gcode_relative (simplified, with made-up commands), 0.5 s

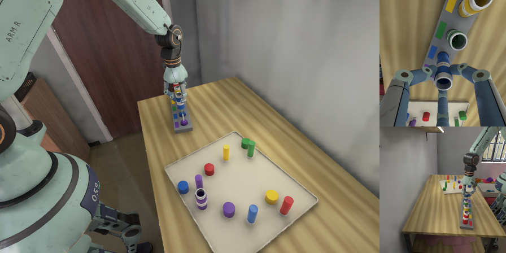R 449 294 114, 0 0 -100, 97 -26 0, 25, tips 0 -19 146, 18 11 146, -18 11 146. Base. Camera 328 -394 551, 16 74 -66, 95 -30 -11

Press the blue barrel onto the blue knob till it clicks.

G91 G1 X-0.5 Y0.2 Z-26.5 A0.0 B-0.5 C0.0 S10.2
